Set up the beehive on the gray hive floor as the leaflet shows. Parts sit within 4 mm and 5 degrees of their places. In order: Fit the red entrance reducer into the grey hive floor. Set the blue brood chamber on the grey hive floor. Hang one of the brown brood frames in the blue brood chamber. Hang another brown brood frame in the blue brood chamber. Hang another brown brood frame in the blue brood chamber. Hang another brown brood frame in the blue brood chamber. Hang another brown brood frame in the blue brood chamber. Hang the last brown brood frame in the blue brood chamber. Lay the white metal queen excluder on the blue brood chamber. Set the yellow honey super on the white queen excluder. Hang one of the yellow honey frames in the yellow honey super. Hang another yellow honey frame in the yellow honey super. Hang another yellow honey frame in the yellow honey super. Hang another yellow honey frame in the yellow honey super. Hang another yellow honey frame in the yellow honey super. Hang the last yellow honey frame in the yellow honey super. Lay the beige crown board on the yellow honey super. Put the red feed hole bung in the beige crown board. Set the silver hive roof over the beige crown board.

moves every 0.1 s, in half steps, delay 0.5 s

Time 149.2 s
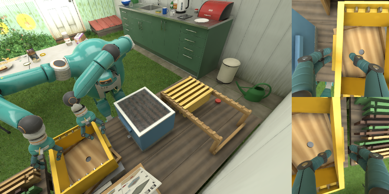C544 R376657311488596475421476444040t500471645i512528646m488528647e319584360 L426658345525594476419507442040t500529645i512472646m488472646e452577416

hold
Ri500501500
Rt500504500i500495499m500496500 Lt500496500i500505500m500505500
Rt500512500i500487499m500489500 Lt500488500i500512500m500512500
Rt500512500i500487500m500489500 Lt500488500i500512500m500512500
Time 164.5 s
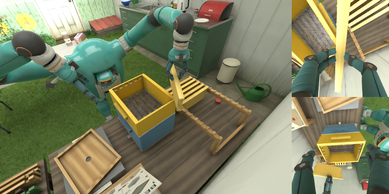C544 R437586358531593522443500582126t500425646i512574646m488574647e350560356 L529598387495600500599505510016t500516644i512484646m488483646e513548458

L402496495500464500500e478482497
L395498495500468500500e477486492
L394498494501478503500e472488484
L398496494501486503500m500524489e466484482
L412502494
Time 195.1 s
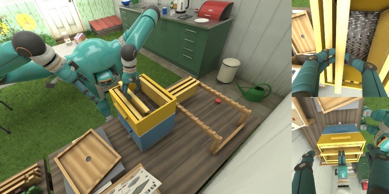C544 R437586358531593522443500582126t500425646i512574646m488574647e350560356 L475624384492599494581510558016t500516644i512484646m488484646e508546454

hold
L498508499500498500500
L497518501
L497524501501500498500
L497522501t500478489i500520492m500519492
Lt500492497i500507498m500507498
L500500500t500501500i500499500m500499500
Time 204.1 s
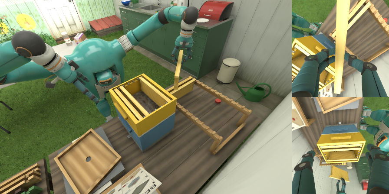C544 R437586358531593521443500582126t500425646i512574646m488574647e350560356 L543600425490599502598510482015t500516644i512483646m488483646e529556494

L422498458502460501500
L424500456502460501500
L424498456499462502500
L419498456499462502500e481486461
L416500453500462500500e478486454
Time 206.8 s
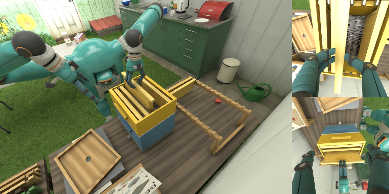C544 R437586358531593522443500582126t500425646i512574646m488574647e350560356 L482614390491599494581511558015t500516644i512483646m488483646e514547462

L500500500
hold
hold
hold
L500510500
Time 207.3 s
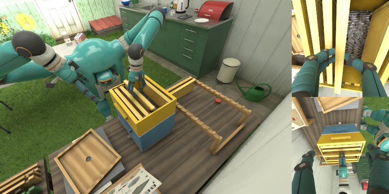C544 R436586358531593522443500582126t500425646i512574646m488574647e350560356 L482625390492599494581510558015t500516644i512483646m488483646e515549460

L500520500501498498500
L501524503
L499522502t500478489i500520491m500520491
Lt500492497i500507498m500507498
L500500500t500501500i500499500m500499500
L500482500t500501500i500498500m500498500
L500466500
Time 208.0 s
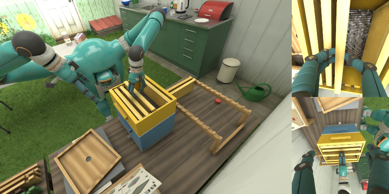C544 R437586358531593522443500582126t500425646i512574646m488574647e350560356 L482628390492600494581510558015t500516644i512483646m488483646e515550459

L500460500e491480511
L499464502t500501500i500499500
L500478500
L501492498t500502500
Lt500502500
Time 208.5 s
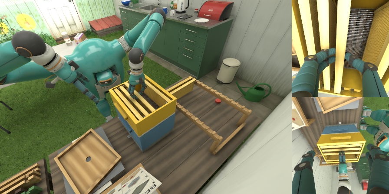C544 R437586358531593522443500582126t500425646i512574646m488574647e350560356 L482628390492600494581510558020t500518645i512482647m488481646e515550460

Lt500501500
L499500502t500501500
Lt500500501
hold
hold
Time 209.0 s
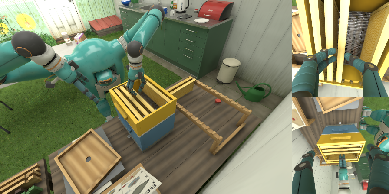C544 R437586358531593522443500582126t500425646i512574646m488574647e350559356 L482621390492600494581510558021t500519645i512481646m488481646e514547461

L520498513500510500500t500503500i500497500m500497500
L542494531500520500500
L564492545500530500500
L575490553500536500500
L578490557500538500500
L578490557500538500500
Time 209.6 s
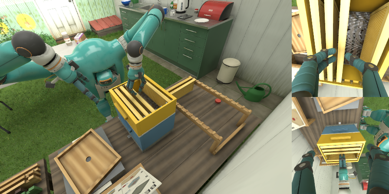C544 R436586358531593522443500582126t500425646i512574646m488574647e350559356 L483621390492600494581510558022t500520646i512481646m488481646e515548462

L579490555500540500500
L579492555500540500500
L577498554501540498500e517518557
L574504552501538498500
L570514549500538500500
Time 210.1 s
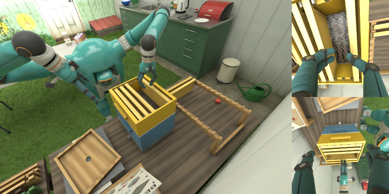C544 R437586358531593522443500582126t500425646i512574646m488574647e350559356 L501619404490599496595510531028t500523645i512478646m488478646e526553479

L569526548500540500500
L567538547499540497500
L564546545501538498500
L560554543500538500500
L559562542500538500500
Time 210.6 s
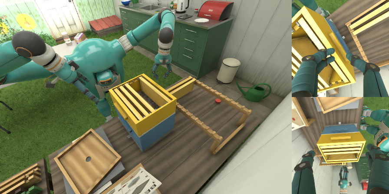C544 R436586358531593522443500582126t500425646i512574646m488574647e350560356 L521619418490599500599510495028t500523645i512478646m488478646e531560494

L557566541499540497500e504518522
L557566541499540497500
L557564541500540500500
L559566542500538500500
L558566539498538499500
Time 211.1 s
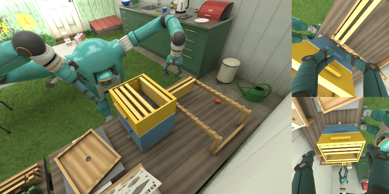C544 R436586358531593522443500582126t500425646i512574646m488574647e350560356 L539631431490599504591511460028t500523645i512478646m488478646e534568503

L554564538499536497500
L537558527501526498500
L523550516500516500500
L511530505
hold
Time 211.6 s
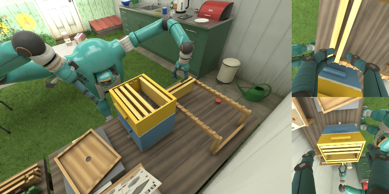C544 R436586358531593522443500582126t500425646i512574646m488574647e350560356 L554649443492599507571511430028t500523645i512478646m488478646e536574507

L500500500
hold
hold
L500512500501502498500
L500524500
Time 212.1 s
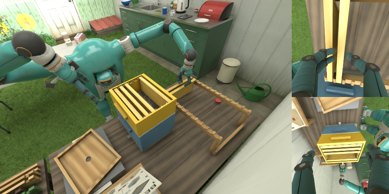C544 R437586358531593522443500582126t500425646i512574646m488574647e350560356 L562661448493599509558511419028t500523645i512478646m488478646e537577507

L500530500
L500526500
L498518503
L497510505498500499500
L500514500
L504520493t500496500i500503501m500503501
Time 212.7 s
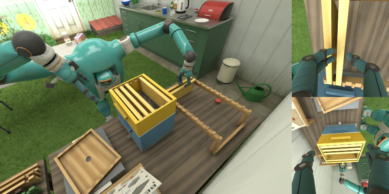C544 R436586358531593522443500582126t500425646i512574646m488574647e350560356 L562664448494599509557511419028t500523645i512478646m488478646e537578506

L503516495t500495500i500503501m500503501
L499508502t500495500i500498501m500498501
Lt500495500
Lt500494498i500504499m500504499
L499496504t500483492i500514495m500514495
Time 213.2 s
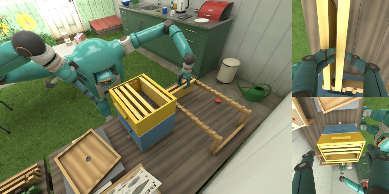C544 R436585358531593521443500582126t500425646i512574646m488574647e350560356 L562668448495600508557510419027t500523645i512480646m488480646e538579504

L499486504t500473485i500523490m500523490e497490505
L499478502t500470483i500524489m500524489
L498474499i500525489m500525489
L500484500
hold
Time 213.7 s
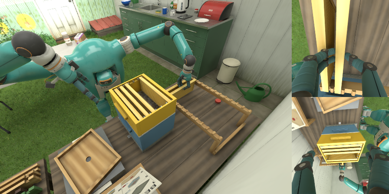C544 R436586358531593522443500582126t500425646i512574646m488574647e350560356 L562669447494599509557510419018t500518645i512482646m488482646e538580504

hold
hold
L499474497
L499446497
L501418498
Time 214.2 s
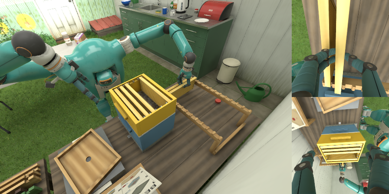C544 R436586358531593522443500582126t500425646i512574646m488574647e350559356 L562665448495599508557510419016t500516644i512484646m488483646e537578506

L501402498
L494394491500492500500
L484396487502482501500
L476406482502474501500e492474494
L468420479500466500500e491472492
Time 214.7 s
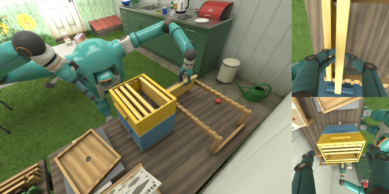C544 R437586358531593522443500582126t500425646i512574646m488574647e350559356 L562655448495600508557510419016t500516644i512484646m488483646e536576508

L467428478500462500500
L467432478502462501500
L465430477502462501500
L463432476500462500500
L463436476499462502500
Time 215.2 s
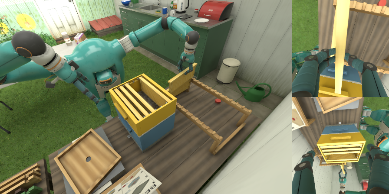C544 R437586358531593522443500582126t500425646i512574646m488574647e350560356 L557629444493600507572510431016t500516644i512484646m488484646e534569509

L462442474499464502500
L458448472500464500500
L453456469502462501500
L450464467502462501500
L447470464500462500500e488472475
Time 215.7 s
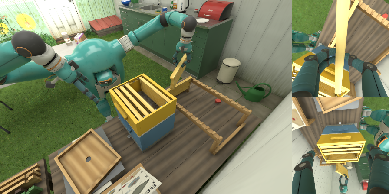C544 R436586358531593522443500582126t500425646i512574646m488574647e350560356 L548611437491600504591510460016t500516644i512484646m488484646e532564505

L443476462499462502500e486472478
L440484460499462502500
L438492456500462500500
L436494455500462500500
L433496456499462502500
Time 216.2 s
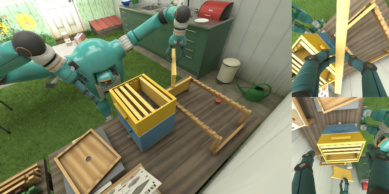C544 R437586358531593522443500582126t500425646i512574646m488574647e350560356 L535599428491600501599509494016t500516644i512484646m488484646e530558499

L433498456499462502500
L433498453500460500500
L429498452500462500500e472470455
L420498447499470502500e467468449
L416498442499478502500e462470441
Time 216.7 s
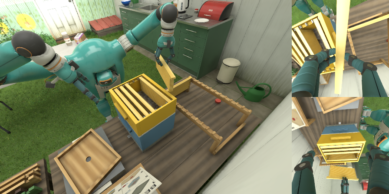C544 R437586358531593522443500582126t500425646i512574646m488574647e350560356 L518597416491600497595510529016t500516644i512484646m488484646e526552491

L426500448500488500500
L443506459
L465516474
L482524488499500502500
L493518496
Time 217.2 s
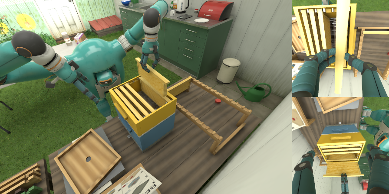C544 R436585358531593521443500582126t500425646i512574646m488574647e350560356 L498596402492600494582510556016t500516644i512484646m488484646e518544478

L498508499
hold
hold
hold
L506514499
